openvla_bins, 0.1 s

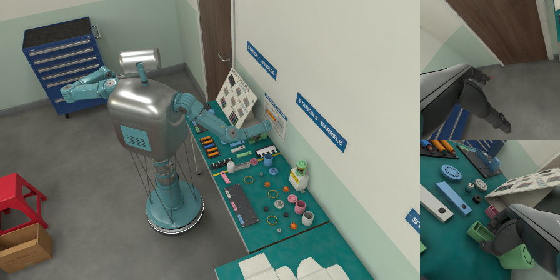R 304 -8 2102, 8 70 71, -45 -61 65, 19, tips 15 28 124, 21 62 125, 4 63 125. L -631 -382 2253, 7 70 71, -40 67 -62, 96, tips 15 12 123, 21 -106 124, 4 -106 125. Base. Camera 1536, -7 -70 -71

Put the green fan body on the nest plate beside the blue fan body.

122 123 122 128 129 129 13 128 128 128 128 128 128 128 128 128 128 128 128 128 128 128 255 128 128 128 128 128 128 128 128 128 128 128 128
